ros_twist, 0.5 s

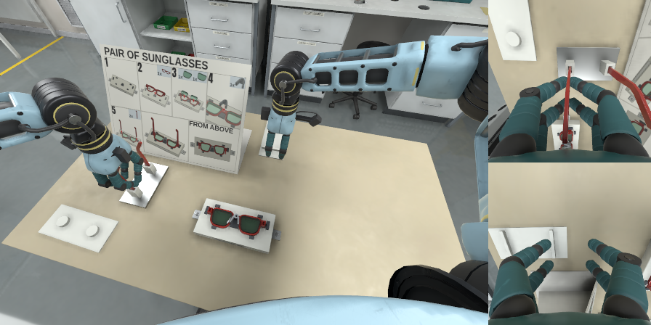R 496 -169 75, 0 0 -100, -92 40 0, 52, tips 19 -34 131, 19 34 131, -19 34 131, -19 -34 131. L 428 221 101, -1 0 -100, 91 -41 0, 0, tips 19 6 130, 19 -8 131, -19 -5 130, -19 5 130. Base. Camera 126 -11 535, 57 -10 -81, -16 -99 0

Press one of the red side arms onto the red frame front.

right_twist: {linear: {x: 0.000, y: 0.000, z: 0.000}, angular: {x: 0.00, y: 0.00, z: 0.00}}
right_gripper: {position: 0.052}
right_thumb: {thumb_x: 0.000, thumb_y: 0.000, thumb_z: 0.000}
right_index: {index_x: 0.000, index_y: 0.000, index_z: 0.000}
right_middle: {middle_x: 0.000, middle_y: 0.000, middle_z: 0.000}
right_ring: {ring_x: 0.000, ring_y: 0.000, ring_z: 0.000}
left_twist: {linear: {x: 0.001, y: 0.000, z: 0.083}, angular: {x: 0.00, y: 0.00, z: 0.00}}
left_gripper: {position: 0.000}
left_thumb: {thumb_x: 0.000, thumb_y: 0.000, thumb_z: 0.000}
left_index: {index_x: 0.000, index_y: 0.000, index_z: 0.000}
left_middle: {middle_x: 0.000, middle_y: 0.000, middle_z: 0.000}
left_ring: {ring_x: 0.000, ring_y: 0.000, ring_z: 0.000}
cmd_vel: {linear: {x: 0.000, y: 0.000}, angular: {z: 0.000}}
